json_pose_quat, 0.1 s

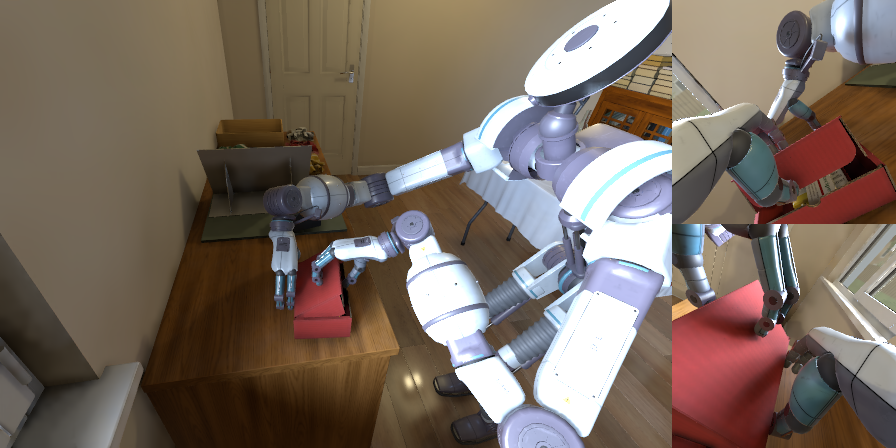R 771 7 63, 0 7 -100, 12 99 7, 85, tips 21 5 154, 30 110 155, 5 110 155. L 654 38 126, 37 -1 -93, -93 4 -37, 54, tips 21 -20 153, 30 -94 154, 5 -95 154. Base. Camera 752 654 726, -13 -82 -56, -99 13 4
{"right": {"position": [0.771, 0.007, 0.063], "rotation": [0.004, -0.062, -0.997, -0.036], "gripper": 0.085, "thumb": [0.021, 0.005, 0.154], "index": [0.030, 0.110, 0.155], "middle": [0.005, 0.110, 0.155]}, "left": {"position": [0.654, 0.038, 0.126], "rotation": [0.134, -0.681, 0.708, -0.134], "gripper": 0.054, "thumb": [0.021, -0.020, 0.153], "index": [0.030, -0.094, 0.154], "middle": [0.005, -0.095, 0.154]}, "base": [0.000, 0.000, 0.000]}

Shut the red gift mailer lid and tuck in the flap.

{"right": {"position": [0.770, 0.007, 0.063], "gripper": 0.084}, "left": {"position": [0.647, 0.038, 0.117], "rotation": [0.134, -0.681, 0.707, -0.135], "gripper": 0.041, "thumb": [0.021, -0.022, 0.153], "middle": [0.006, -0.094, 0.154]}}
